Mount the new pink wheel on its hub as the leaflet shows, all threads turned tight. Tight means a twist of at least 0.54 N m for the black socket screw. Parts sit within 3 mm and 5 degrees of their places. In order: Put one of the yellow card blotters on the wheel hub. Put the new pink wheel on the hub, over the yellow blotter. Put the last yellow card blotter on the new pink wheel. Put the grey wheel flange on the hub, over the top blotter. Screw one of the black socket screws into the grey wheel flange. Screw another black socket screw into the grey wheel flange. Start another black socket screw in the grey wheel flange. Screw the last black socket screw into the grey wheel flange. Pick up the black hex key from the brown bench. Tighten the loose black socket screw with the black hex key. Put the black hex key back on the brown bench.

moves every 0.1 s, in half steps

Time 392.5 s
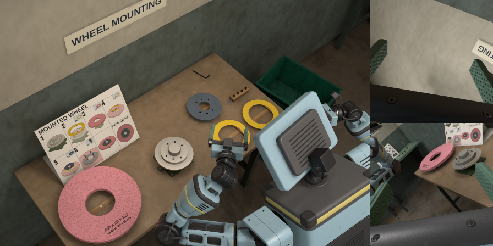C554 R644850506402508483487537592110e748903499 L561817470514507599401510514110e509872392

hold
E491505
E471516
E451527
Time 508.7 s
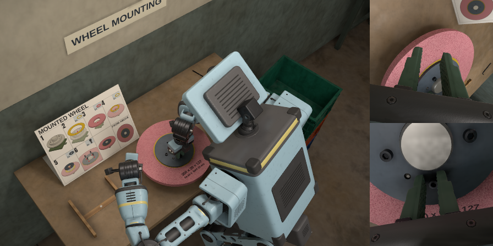C554 R521910495500600501576499565016e558855562 L469889469498581559505441581025e490859363

R533502477
R526500506
R502500533
R477500538
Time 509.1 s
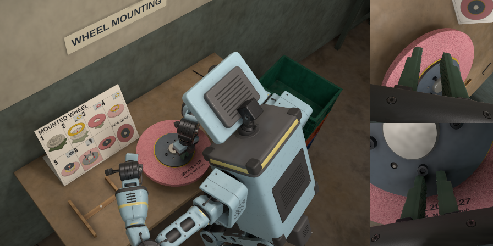C554 R525910495500600499575500566015e559856564 L470889468498581559505441581025e490859363

R466502524
R465506514
R472506511
R502502496
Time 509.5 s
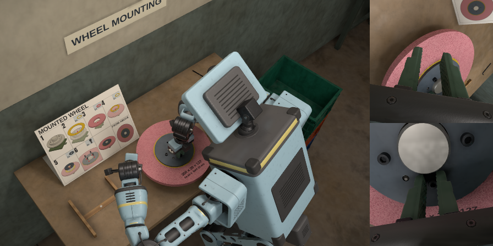C554 R521911497501600500576500565015e559856563 L469889469498581559505441581025e490859363

R511498491
hold
hold
hold
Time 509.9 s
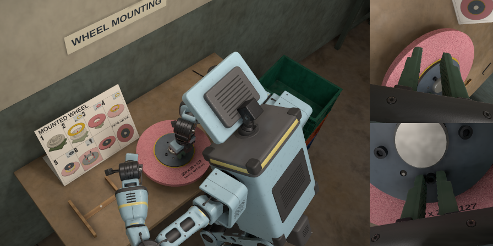C554 R522910496500600500576500565015e559856563 L469889468498581559505441581025e490859363

R501474502
R507452508500498500507
R523460533500486500500
R539482561500474500500
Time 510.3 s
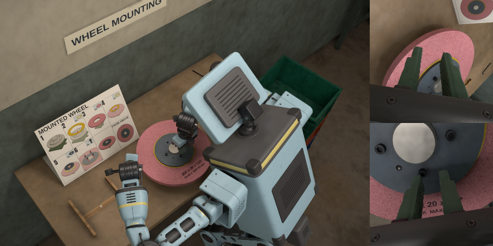C554 R525903500499600501571500570022e561852566 L469889468498581559505441581025e490859363

R552494579500466500500
R559498587499462498500
R560500588499462498500
R559500587500462500500e584502570
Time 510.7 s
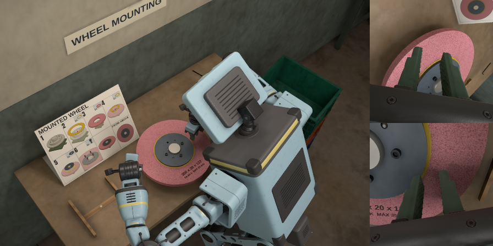C554 R538903519500600500549500587022e576854582 L469889468498581559505441581025e491859363

R559500587500462500500
R559502587500462500500
R559504587502462499500
R559504587502462499500
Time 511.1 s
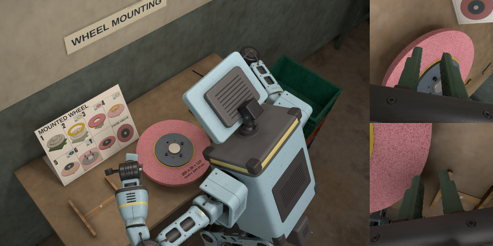C554 R551903538500600500522500597022e597855595 L469889468498581559505441581025e491859363

R559506587500462500500
R560508588500462500500
R560510588500462500500e619504519
R557512588502462499500
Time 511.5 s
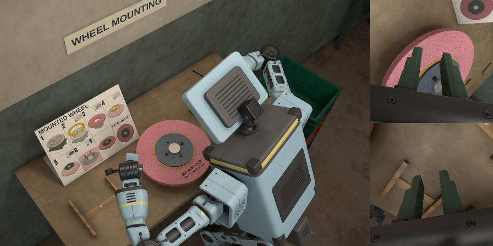C554 R562905554500600500498500600022e622858602 L469889468498581559505441581025e491859363

R559514587502462499500
R559516587500462500500
R560516588500462500500
R560516588500460500500
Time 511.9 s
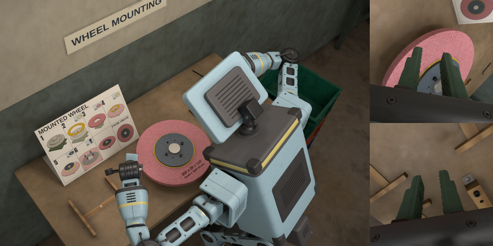C554 R577908575500600499467501594022e647860601 L469889468498581559505441581025e491859363

R559518589500460500500
R559518589503462500500
R558518585503462500500
R554522578500464500500
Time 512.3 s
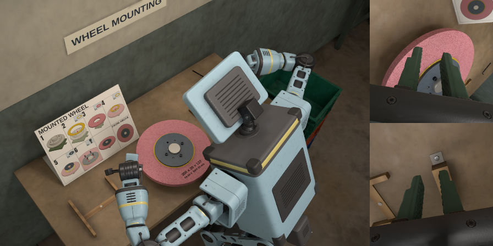C554 R589912594500600500442500581022e665860595 L469889468498581559505441581025e491859363

R536532551500476500500
R515540521
R502528506502498499500
hold
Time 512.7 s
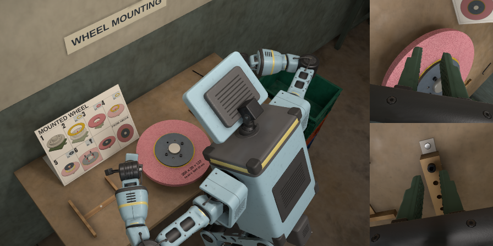C554 R593919599500600500436500577022e669861592 L469889468498581559505441581025e491859363

hold
hold
R499514498
R499528498
R499532498
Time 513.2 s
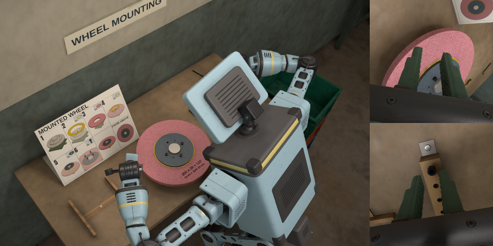C554 R592922599500600500436500577022e669861593 L469889468498581559505441581025e491859363

R497526500
R498520501
R500516500
hold
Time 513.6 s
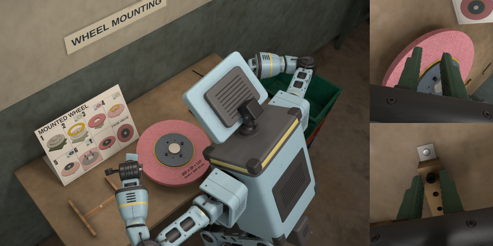C554 R592926599500600500436500577022e668862593 L469889468498581559505441581025e491859363

hold
R500500500
R500500500500500500478
hold
